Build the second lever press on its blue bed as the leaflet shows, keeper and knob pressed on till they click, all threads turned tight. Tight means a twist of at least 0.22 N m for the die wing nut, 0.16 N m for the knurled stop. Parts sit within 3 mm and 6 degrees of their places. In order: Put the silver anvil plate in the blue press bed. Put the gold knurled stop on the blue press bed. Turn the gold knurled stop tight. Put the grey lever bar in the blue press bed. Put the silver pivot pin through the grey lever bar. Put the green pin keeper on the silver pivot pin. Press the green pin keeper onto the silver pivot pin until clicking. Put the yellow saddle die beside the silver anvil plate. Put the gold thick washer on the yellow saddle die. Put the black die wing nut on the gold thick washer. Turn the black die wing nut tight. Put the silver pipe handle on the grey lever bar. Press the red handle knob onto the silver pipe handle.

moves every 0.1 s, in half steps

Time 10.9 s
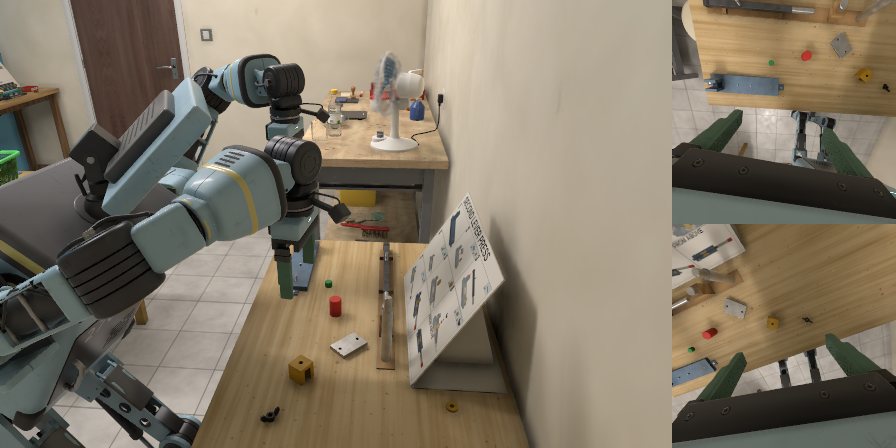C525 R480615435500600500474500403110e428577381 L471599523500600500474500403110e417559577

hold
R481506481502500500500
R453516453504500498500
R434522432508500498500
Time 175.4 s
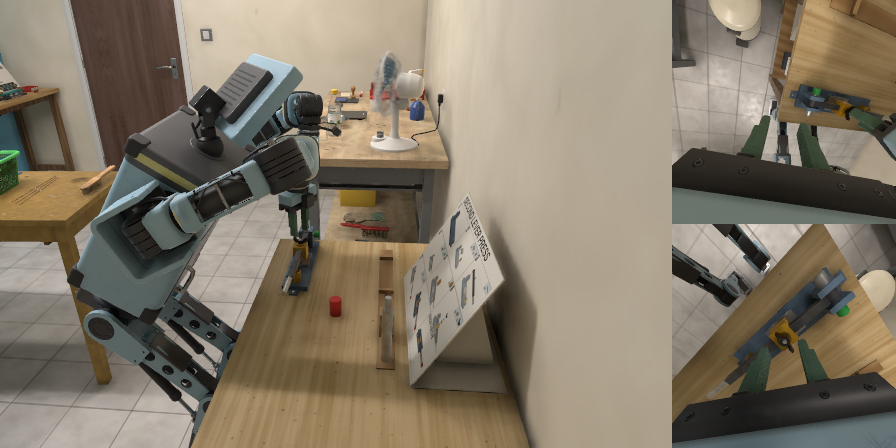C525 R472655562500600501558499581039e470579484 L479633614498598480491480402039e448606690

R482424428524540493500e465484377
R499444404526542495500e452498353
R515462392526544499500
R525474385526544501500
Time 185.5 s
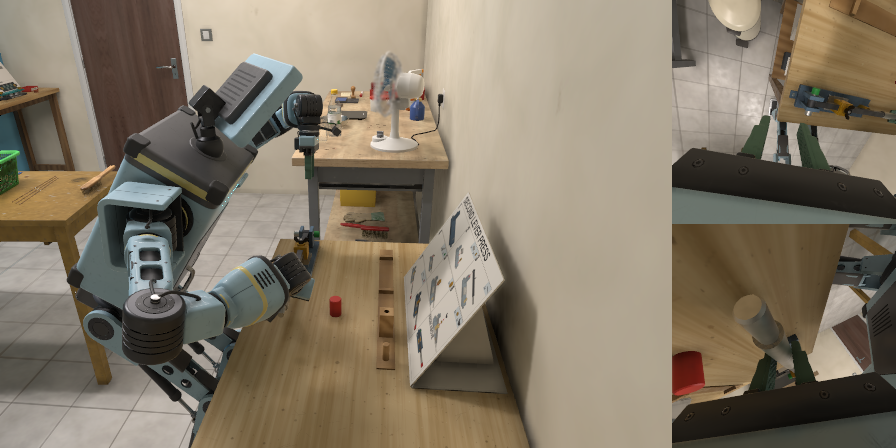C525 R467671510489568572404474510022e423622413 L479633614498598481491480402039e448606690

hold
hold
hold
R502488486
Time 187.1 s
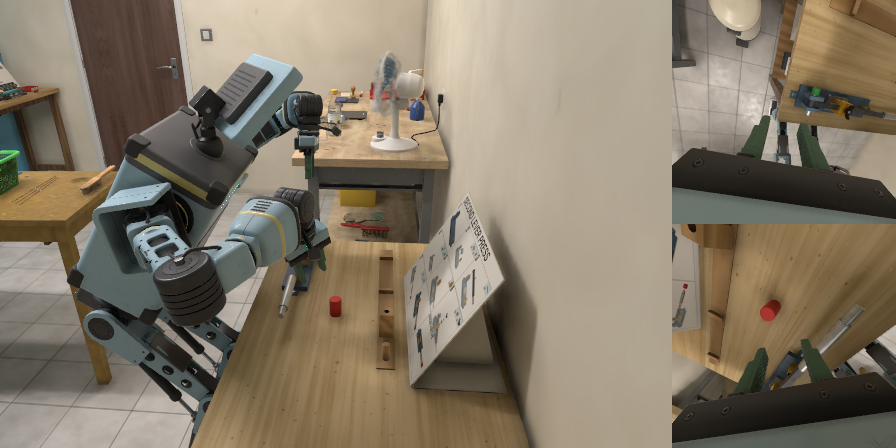C525 R484653502515595528420528447047e438609420 L479633614498598481491480402039e449606690

R542522517451450471500e573472552
R536530511449450477500
R530536505445450481500
R524542499454458485500
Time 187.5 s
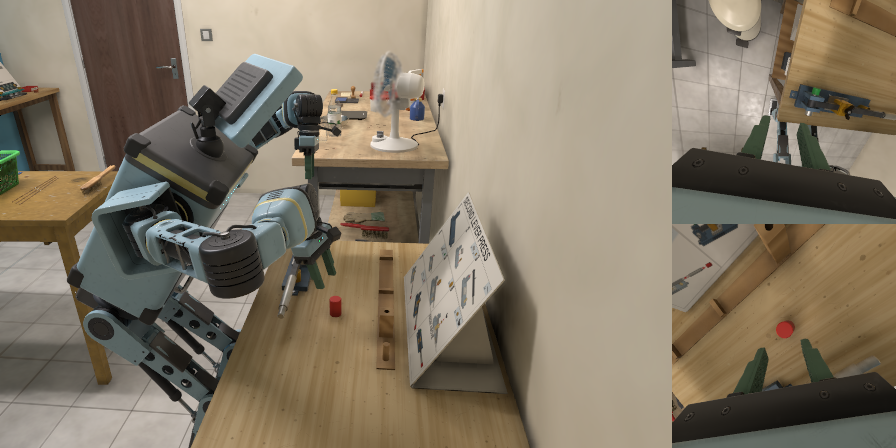C525 R492661505528596496455510411047e453605432 L479633614498598481491480402039e448606690

R518542496468470491500
R510532494482482496500
R504516496492492498500
hold
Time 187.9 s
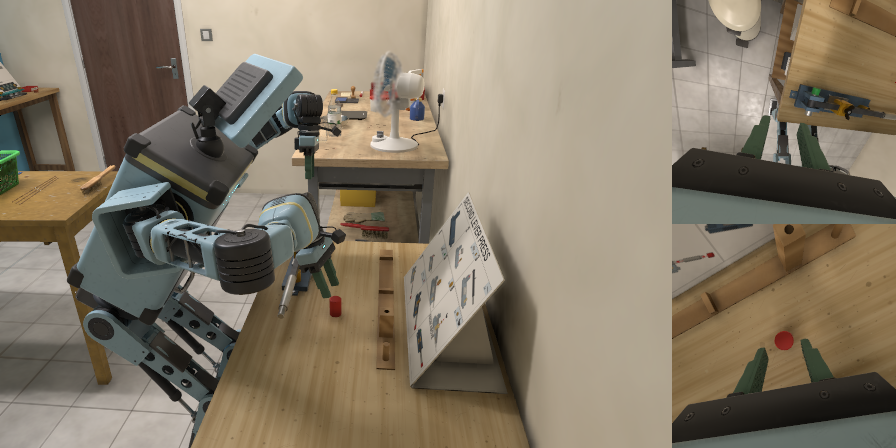C525 R494666504532594488465500406047e458606436 L479633614498598481491480402039e448606690

hold
hold
R504516498
R508532496
R510538496
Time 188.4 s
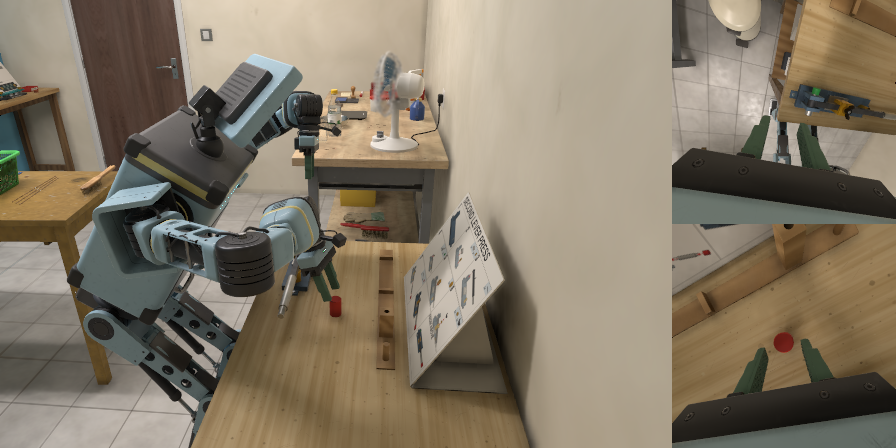C525 R495669504532594488465500406047e458608436 L479633614498598480491480402039e448606690

R510534496
R510532496e502510500
R508528498
R506516498
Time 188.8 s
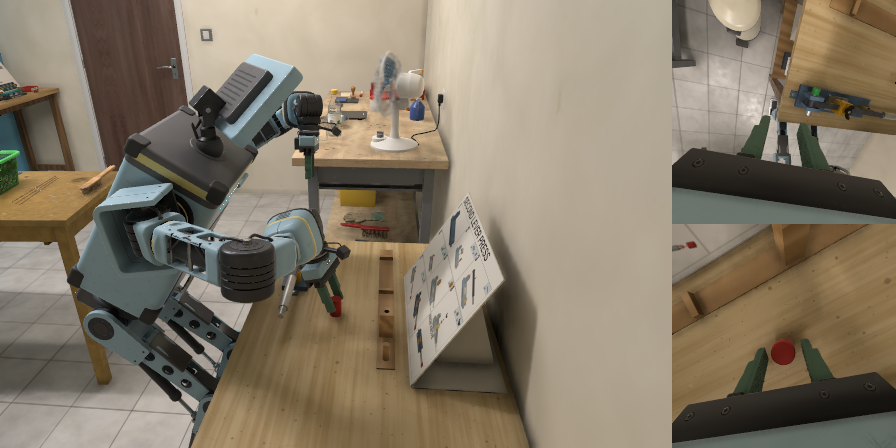C525 R497676503532594488465500406047e459611436 L479633614498598480491480402039e448606690

R502506500
hold
hold
R500500500500500500473
